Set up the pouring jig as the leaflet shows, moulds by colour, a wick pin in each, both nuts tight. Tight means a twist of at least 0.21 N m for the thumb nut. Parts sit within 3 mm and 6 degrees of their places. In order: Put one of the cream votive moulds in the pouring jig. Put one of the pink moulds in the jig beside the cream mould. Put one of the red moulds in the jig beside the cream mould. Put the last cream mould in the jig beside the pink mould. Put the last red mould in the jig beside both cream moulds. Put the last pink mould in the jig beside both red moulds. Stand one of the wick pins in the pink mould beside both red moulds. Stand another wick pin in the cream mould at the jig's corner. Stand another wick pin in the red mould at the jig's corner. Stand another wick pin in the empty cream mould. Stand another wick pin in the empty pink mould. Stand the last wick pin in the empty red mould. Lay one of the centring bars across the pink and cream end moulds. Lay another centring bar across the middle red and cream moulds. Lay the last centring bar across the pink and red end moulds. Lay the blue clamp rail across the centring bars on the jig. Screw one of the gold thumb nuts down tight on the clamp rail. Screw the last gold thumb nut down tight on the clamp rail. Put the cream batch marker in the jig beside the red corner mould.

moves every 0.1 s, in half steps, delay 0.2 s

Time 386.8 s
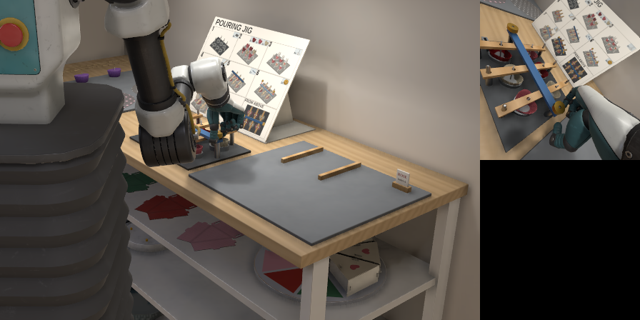C522 R491643639500600500536500593019t517524606i516573609m506543574r490541566l479539559e468604538

R488496512i500501500
R474496500i499503501
R469496508t503501500
R471496520t504501500i500501501
R480496525t505502500
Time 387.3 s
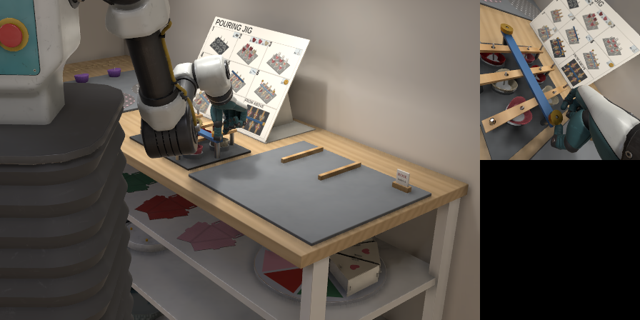C522 R491643644500600500536501593017t514524606i517568607m506543574r490541566l479539559e467602544

R495498505t504503499
R509500477
R510500471
Rt499503499
Rt498502499
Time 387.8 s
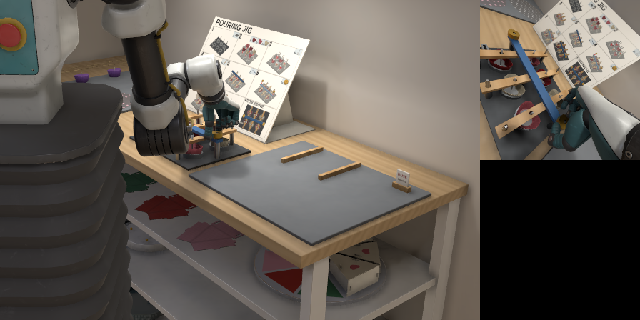C522 R488643645500600500536500593018t520524607i517569608m506543574r490541566l479539559e465602544

Rt498500500
hold
hold
hold
hold
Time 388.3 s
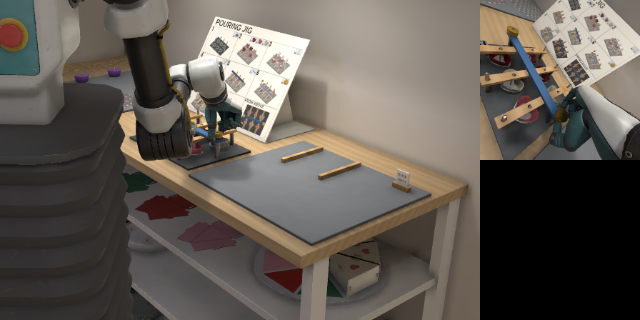C522 R489643643500600500536500593016t518525606i517569608m506543574r490541566l479539559e466603542

R482494485
R467494475500500498500t500499500
R478496483
R505498495
R523498495i500494498
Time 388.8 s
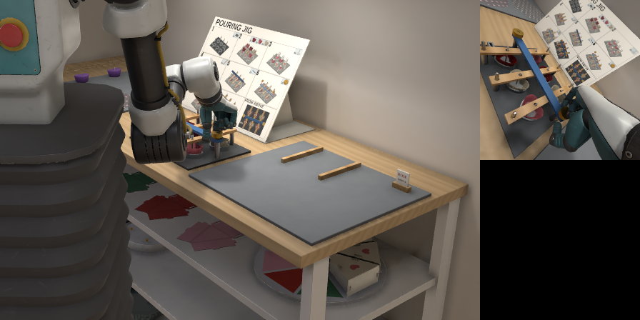C522 R485643641500600500536499593019t517525606i517574609m506543574r490541566l479539559e463604540

R528498488i500494498
R524498477
R516498476i501493497
R517498510
R519498547i501493497
